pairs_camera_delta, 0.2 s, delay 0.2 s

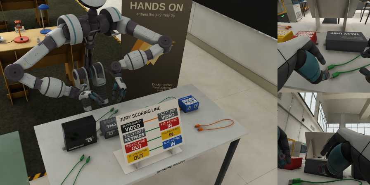R -281 75 1865, 82 57 4, 27 -31 -91, 30, tips 21 33 153, 30 83 155, 6 83 155. L -172 49 1943, -32 93 15, -78 -36 51, 11, tips 21 -36 153, 23 -80 155, 8 -54 93. Base. Camera 1268, 6 -81 -58

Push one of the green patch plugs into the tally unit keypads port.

R: position x=+1 y=+0 z=+1 rotation rx=-0.1 ry=+0.0 rz=+0.1 grip=-1 thumb thumb_x=+0 thumb_y=+0 thumb_z=+0 index index_x=+0 index_y=+0 index_z=+0 middle middle_x=+0 middle_y=+0 middle_z=+0 | L: position x=-1 y=+30 z=+23 rotation rx=-0.1 ry=-0.4 rz=-0.3 grip=+1 thumb thumb_x=+0 thumb_y=+0 thumb_z=+0 index index_x=+0 index_y=+0 index_z=+0 middle middle_x=+0 middle_y=+0 middle_z=+0 | base forward=+0 left=+0 turn_left=+0.0
